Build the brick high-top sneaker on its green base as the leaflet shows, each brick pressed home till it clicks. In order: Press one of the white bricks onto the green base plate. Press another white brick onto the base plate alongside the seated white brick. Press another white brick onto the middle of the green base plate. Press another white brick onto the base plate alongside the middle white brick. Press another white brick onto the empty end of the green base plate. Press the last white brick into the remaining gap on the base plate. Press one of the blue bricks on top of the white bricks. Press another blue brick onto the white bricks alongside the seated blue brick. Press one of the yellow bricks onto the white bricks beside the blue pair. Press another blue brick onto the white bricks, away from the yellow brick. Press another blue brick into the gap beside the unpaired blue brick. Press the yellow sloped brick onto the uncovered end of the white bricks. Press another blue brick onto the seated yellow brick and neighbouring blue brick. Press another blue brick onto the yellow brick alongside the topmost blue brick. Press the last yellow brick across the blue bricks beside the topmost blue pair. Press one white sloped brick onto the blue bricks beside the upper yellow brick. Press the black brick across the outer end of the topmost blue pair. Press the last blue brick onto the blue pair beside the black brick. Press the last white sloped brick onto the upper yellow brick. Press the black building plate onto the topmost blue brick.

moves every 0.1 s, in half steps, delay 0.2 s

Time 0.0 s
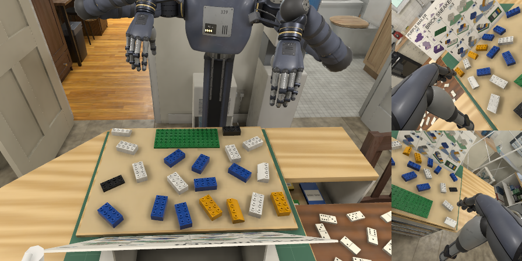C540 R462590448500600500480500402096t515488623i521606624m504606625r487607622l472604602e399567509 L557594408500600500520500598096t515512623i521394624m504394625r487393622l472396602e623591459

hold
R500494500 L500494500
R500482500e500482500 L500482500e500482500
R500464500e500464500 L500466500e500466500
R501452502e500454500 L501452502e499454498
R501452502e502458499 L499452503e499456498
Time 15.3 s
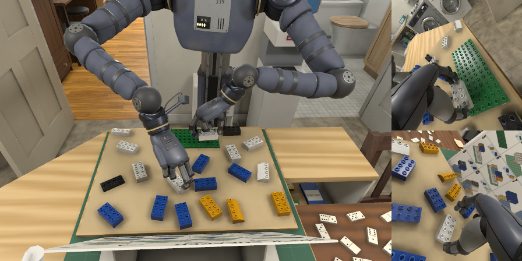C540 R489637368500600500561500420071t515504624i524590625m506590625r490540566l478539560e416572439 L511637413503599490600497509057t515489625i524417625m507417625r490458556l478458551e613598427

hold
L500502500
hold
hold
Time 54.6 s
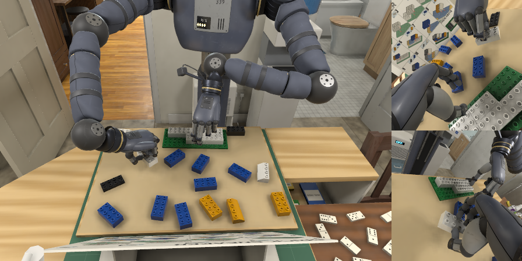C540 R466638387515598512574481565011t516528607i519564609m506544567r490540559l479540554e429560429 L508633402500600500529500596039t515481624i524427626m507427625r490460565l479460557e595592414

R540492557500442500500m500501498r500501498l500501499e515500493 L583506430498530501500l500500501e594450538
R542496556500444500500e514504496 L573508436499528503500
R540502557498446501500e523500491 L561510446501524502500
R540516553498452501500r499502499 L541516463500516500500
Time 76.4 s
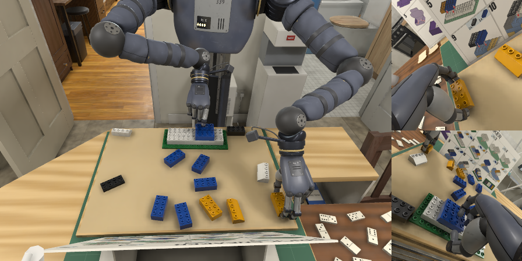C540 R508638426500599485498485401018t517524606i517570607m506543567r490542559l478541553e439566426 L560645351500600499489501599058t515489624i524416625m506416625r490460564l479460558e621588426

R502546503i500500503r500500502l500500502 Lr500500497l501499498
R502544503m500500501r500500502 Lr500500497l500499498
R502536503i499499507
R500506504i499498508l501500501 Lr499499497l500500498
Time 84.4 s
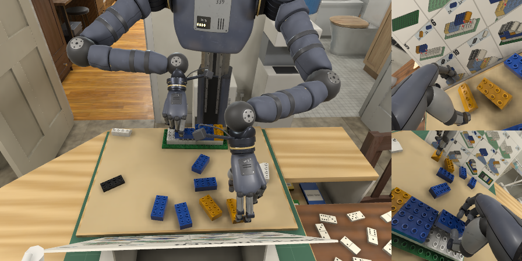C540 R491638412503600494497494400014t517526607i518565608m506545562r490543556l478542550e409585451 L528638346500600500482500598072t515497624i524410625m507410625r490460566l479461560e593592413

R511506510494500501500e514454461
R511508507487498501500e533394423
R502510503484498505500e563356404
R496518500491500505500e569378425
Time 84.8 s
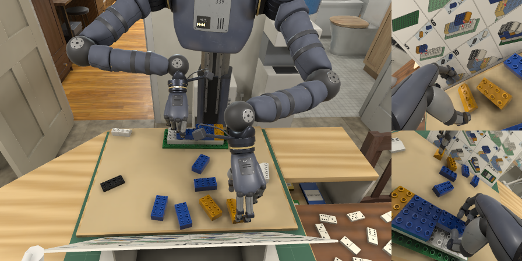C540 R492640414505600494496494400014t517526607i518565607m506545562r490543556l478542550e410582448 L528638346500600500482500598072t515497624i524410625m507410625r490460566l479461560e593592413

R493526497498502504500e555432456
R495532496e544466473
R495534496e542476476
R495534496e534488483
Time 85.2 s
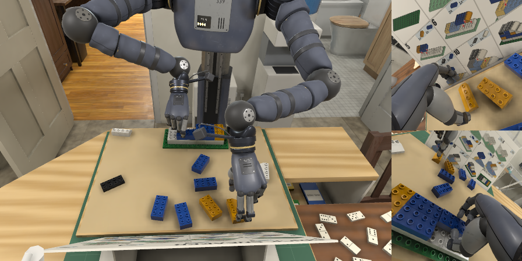C540 R492641414503599485497485401014t517527606i517566607m506545562r490543556l478542550e421558433 L529638346500600500482500598072t515497624i524410625m507410625r490460566l479461560e593592413

Re518500491
R496516498
R496500498
R497498499
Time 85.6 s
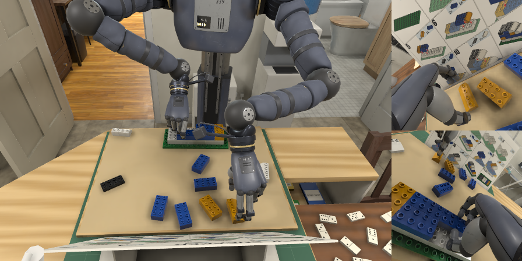C540 R492642414503599485496485401015t518526606i518567604m506545562r490543556l478542550e427553430 L528638346500600500482500598072t515497624i524410625m507410625r490460566l479461560e593592413

hold
hold
hold
R496502500t500511495i501492497
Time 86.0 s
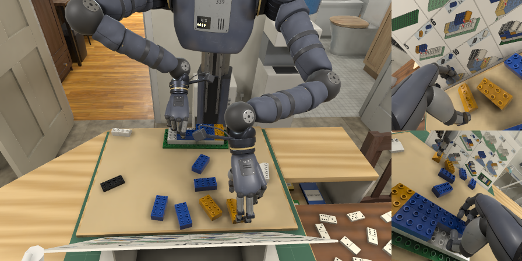C540 R492641413502599486497486401015t518525608i518565606m506545562r490543556l478542550e427551430 L528639345500600500482500598072t515497624i524410625m507410625r490460566l479461560e593592413

Rt500504498i500497499
R497500499t500499500i500501500
R497498499t500498500i500502500
Rt500496500i500503500
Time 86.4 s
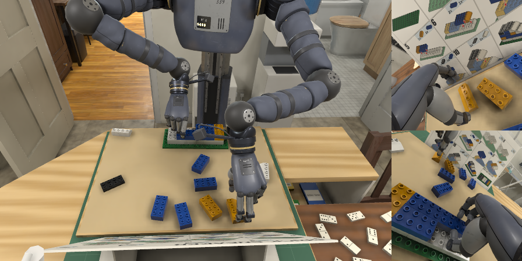C540 R492641413502599486497486401015t518525608i518565606m506545562r490543556l478542550e427551430 L528638346500600500482500598072t515497624i524410625m507410625r490460566l479461560e593592413

R500496500t499496500i499504500
R502484499500496500500t499498499m500499502r500499502l500499501
R505472492500490500500t499500499i499503501m500499507r500499504l500499503
R510472482498476501500m500499508r500498507l501498506e479466511
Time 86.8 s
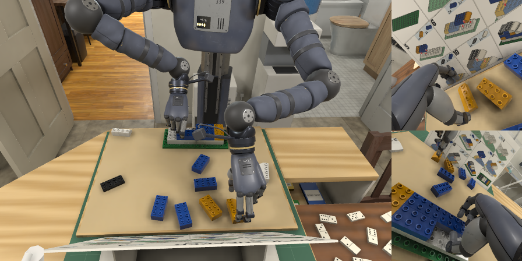C540 R491641413502599486496486401020t518521608i518568606m506545562r490543556l478542550e427551430 L528638346500600500482500598072t515497624i524410625m507410625r490460566l479461560e593592413

R517478471498462501500t500501499m500499507r500499506e460490523
R522486463497456499500m500500505r500500504l500500502e416562550 Le500500500
R520492460497454499500r500500502l500500502e414584555
R513498457497452499500m500500502r500500502l501499502e447546540
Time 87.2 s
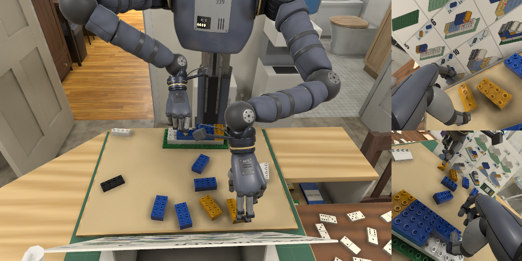C540 R494635410504599486513486402021t517521607i517571607m506544570r490540562l479539556e422546432 L528638346500600500482500598072t515497624i524410625m507410625r490460566l479461560e593592413

R520500452496444498500r500500502l501499503e470512523
R528504450496438498500m500500501r500500502e486504511
R530506446496436498500e507498496
R528510450496440498500e528480478
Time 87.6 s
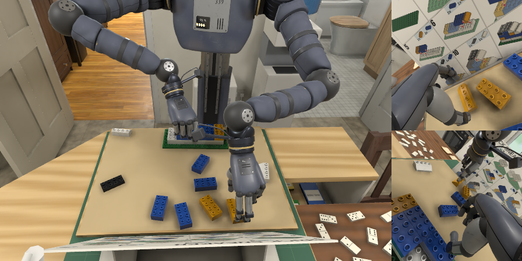C540 R498635401509599487547484413020t517522606i517571607m506543574r490541565l479539558e410556440 L528638346500600500482500598072t515497624i524410625m507410625r490460566l479461560e593592413

R524514455497446495500e550456462 Le499502498
R521514461497456495500e564446458
R515514472498472497500
R508518486499486498500
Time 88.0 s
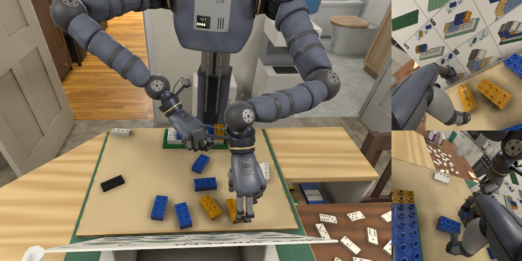C540 R504637390515598490580482442020t517522606i517571607m506544574r490541566l479539559e415551436 L528639346500600500482500598072t515497624i524410625m507410625r490460566l479461560e593592413

R501512497500494500500
hold
hold
hold
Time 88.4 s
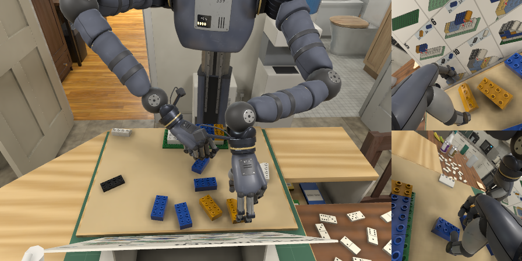C540 R506640386518598491587480454020t517522606i517571607m506544574r490541566l479539559e424546431 L528639346500600500482500598072t515497624i524410625m507410625r490460566l479461560e593591413

R503510501t500501500i500499500
R500520500t500504499i500497499m500500498r500500498l500501499
R500528500t500501500i500499500m500500499r500499500l500501500
R500530500498500501500i500501500m500500501l500500501
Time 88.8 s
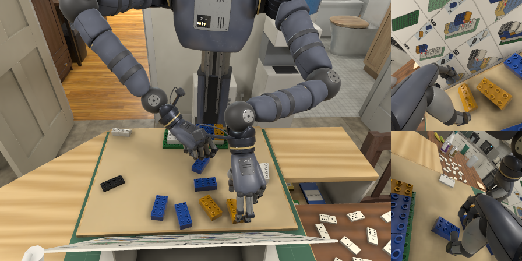C540 R506640386518598491587480454020t517522606i517571607m506544574r490541566l479539559e424546431 L528638346500600500482500598072t515497624i524410625m507410625r490460566l479461560e593591413

R501526502i500502501m500500501r500500501
R500516500
R500508500
hold
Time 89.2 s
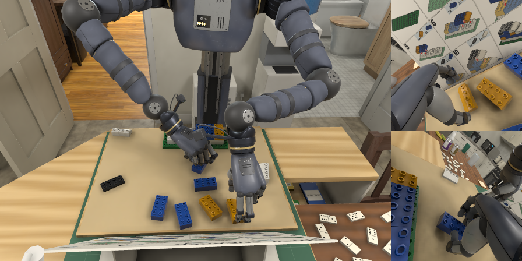C540 R506646386518598491587480455019t517523606i517570607m506544574r490540566l479539560e424552431 L528638346500600500482500598072t515497624i524410625m507410625r490460566l479461560e593591413

hold
hold
Rt500505500i500495500
hold
Ri500495500
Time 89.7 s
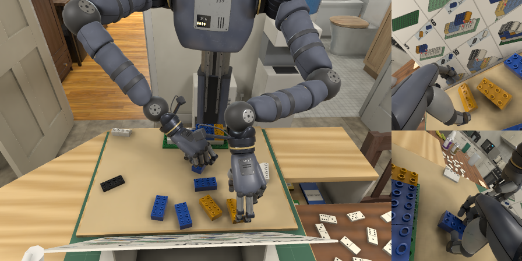C540 R506647386518598491587480455019t517523606i517571608m506544574r490540566l479539560e424553431 L528638346500600500482500598072t515497624i524410625m507410625r490460566l479461560e593591413

Ri501495500
Rt501501500i501495500
Rt500497500i500499500
Rt500502499i500496498m500500499r500500499l500500499
Rm500500497r500500497l501500497
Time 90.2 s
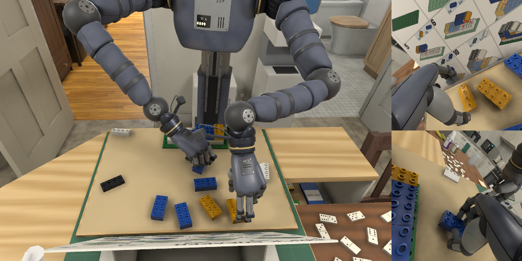C540 R506647386518598490587480455012t517527607i518565608m506544574r490540566l479539560e424553431 L528638346500600500482500598072t515497624i524410625m507410625r490460566l479461560e593591413

R498490501500502500500t501504499i501496498
R498474501t500504499i501494498m500500497r500500497l501500497
R500458507500512500500t500505498i501493498m500500497r500501497l500501498
R496450517500530500500t500506497i501493497m500500497
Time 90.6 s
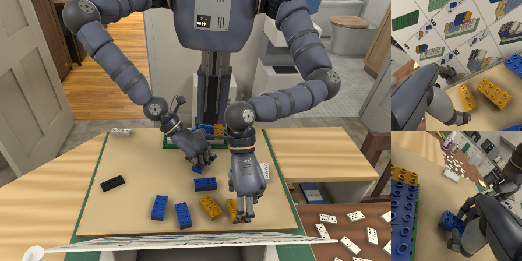C540 R506647386517598491587480454011t517527607i518564608m506544572r490540564l479539558e424553431 L528638346500600500482500598072t515497624i524410625m507410625r490460566l479461560e593591413

R491454531503546501500t501507497i501492497m500500497r500501498l500501498
R483460537501558502500r500501498e442584555
R480470540501564502500t502508496i502491496m500501498l500501498
R482476544501566502500
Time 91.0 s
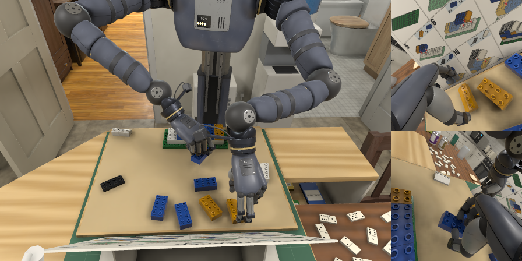C540 R505637390515598488576481438011t517528607i518564608m506544568r490541561l479540555e413560439 L528639346500600500482500598072t515497624i524410625m507410625r490460566l479461560e593591413

R484480550501566502500t502510495i502490495m500500498r499501498
R479484558501564502500
R475488570503558501500t502511495i502488494m500500498r500501498l500500498e524496478
R472492583503552501500e531460459
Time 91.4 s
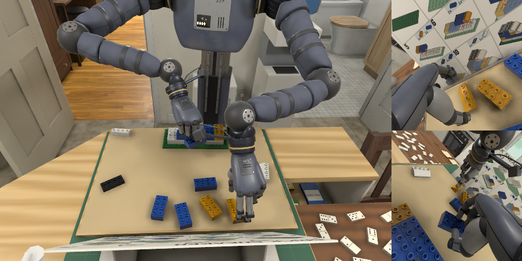C540 R500631399507598484539482410011t517528607i518564608m506544566r490542559l478541553e409573445 L528638346500600500482500598072t515497624i524410625m507410625r490460566l479461560e593591413

R471504586501540502500e540442451
R474524584501526502500e557422441
R481538561502512503500t502512494m500501499r500500499l500501499e569420441
R494542525502504503500e572442453
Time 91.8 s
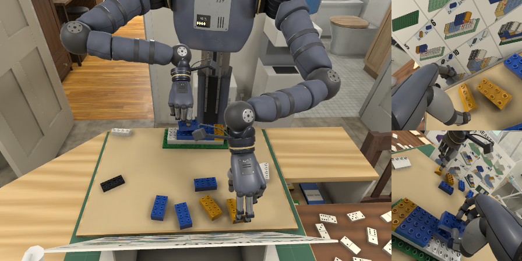C540 R494630416502599483502483401011t517528607i518564608m506544564r490543557l478541552e414569440 L528638346500600500482500598072t515497624i524410625m507410625r490460566l479461560e593591413

R501534502e550468471
R502518496e527484486
R499504498501500502500e507494496
R498500501
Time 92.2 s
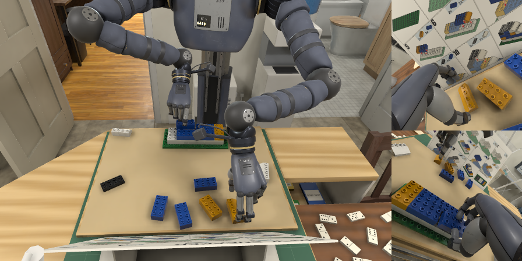C540 R493637423501599483497483401011t517528607i518564609m506545563r490543556l478542551e426557430 L528638346500600500482500598072t515497624i524410625m507410625r490460566l479461560e593591413

hold
R503502498503502501500 L500504500
R507506493506508501500 L500514500
R508510490506510501500 L501524502500498500500
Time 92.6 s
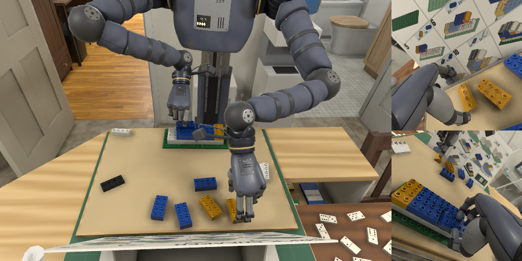C540 R492638423500599483497483401011t517528607i518564609m506545563r490543556l478542551e427557430 L528638346500600500482500598072t515497624i524410625m507410625r490460566l479461560e593591413

R506512494 L501528502
R502512499 L500528500
R497512502 L500522500
R498512504 L500514500
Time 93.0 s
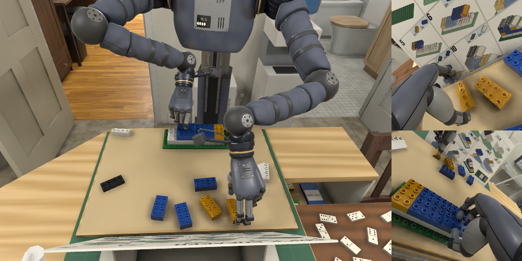C540 R494639422499599487492487401011t517528607i518564609m506545563r490543556l478542551e429558429 L528643346500600500481500598072t515497624i524410625m507410625r490460566l479461560e592593414

hold
hold
R497510502
hold
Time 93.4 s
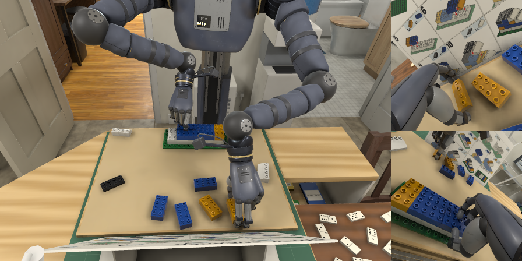C540 R494640422499599486492486401011t517529606i518565608m506545563r490543556l478542551e429559429 L528646346500600500481500598072t515497624i524410625m507410625r490460566l479461560e592594415

Rt501505498i500493498 Lt500493500i500506500m500505500
R497506502t499500500i500499500
R497502502t500498500i500501500 Lt500494500i500506500m500505500
R496498505t500496501i500503500 L499500498t500499500i500506500m500505500
R497492507t500495500i500505500 Li500501500
